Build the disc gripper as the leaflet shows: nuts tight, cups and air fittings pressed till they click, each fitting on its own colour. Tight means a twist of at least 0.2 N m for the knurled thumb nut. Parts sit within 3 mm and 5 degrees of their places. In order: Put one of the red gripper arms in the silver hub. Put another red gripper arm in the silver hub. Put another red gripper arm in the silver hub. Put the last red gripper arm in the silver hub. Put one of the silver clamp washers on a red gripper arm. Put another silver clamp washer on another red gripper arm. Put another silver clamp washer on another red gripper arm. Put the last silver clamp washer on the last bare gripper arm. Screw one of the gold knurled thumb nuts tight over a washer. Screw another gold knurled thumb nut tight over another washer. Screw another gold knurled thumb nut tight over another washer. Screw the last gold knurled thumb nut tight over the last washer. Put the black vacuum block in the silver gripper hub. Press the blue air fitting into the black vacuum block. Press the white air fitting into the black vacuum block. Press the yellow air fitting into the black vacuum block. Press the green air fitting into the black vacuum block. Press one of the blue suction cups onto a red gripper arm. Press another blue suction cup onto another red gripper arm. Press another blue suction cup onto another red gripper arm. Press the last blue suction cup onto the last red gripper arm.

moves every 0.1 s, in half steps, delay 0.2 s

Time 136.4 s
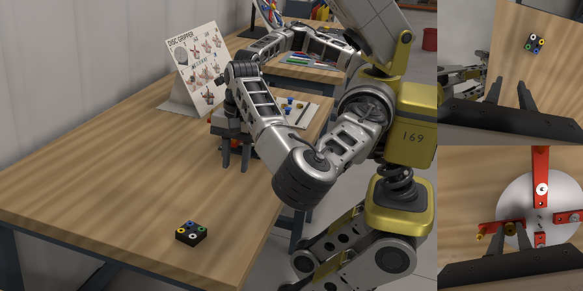C527 R523643562500600500527500596025e564582621 L516624473500600500406500535033e542591409

R500500500500526500500
R500500500500552500500e501490498
R500500500500582500500
R500500500500602500500
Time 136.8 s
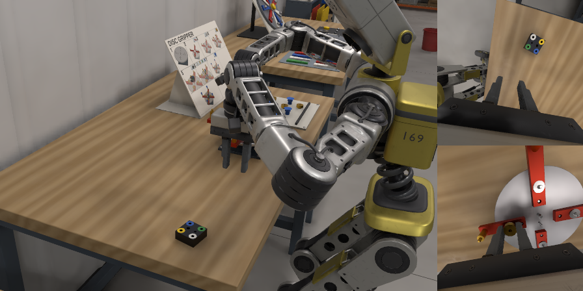C527 R523643562500600500540500592025e564582621 L516624473500600500406500535033e542591409

R500502500500610500500
R500502500500614500500e502484496
R500502500500614500500
R500500500500612500500
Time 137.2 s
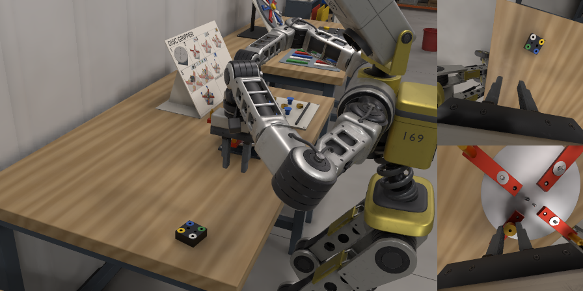C527 R523643562500600500592500539025e564579621 L516624473500600500406500535033e542591409

R500500500500612500500
R500500500500614500500e503480495
R500500500500614500500
R500500500500614500500
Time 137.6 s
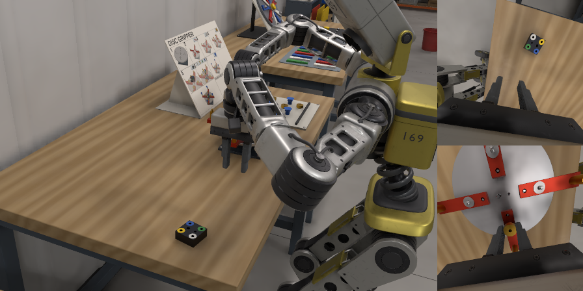C527 R523643562500600500590500457024e564576620 L516624473500600500406500535033e542591409

R500500500500614500500
R500500500500612500500e502480492
R500500500500612500500
R500500500500614500500
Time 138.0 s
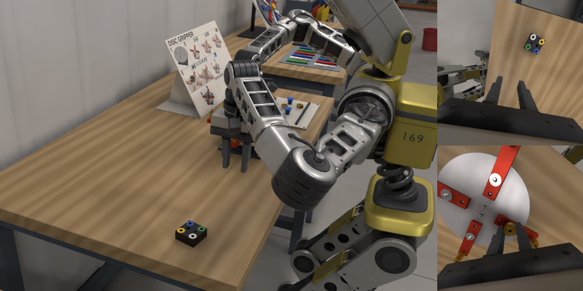C527 R523643562500600500528500404024e565573619 L516624473500600500406500535033e542591409

R500500500500614500500
R500500500500614500500e504476488
R500500500500614500500
R500500500500608500500
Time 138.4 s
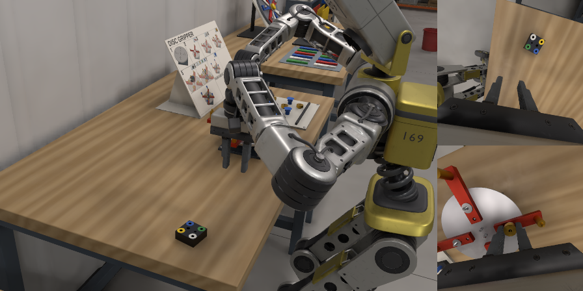C527 R523643562500600500446500416024e565568617 L516624473500600500406500535033e542591409

R500500500500588500500
R500500500500562500500
R500500500500532500500
R500500500500512500500
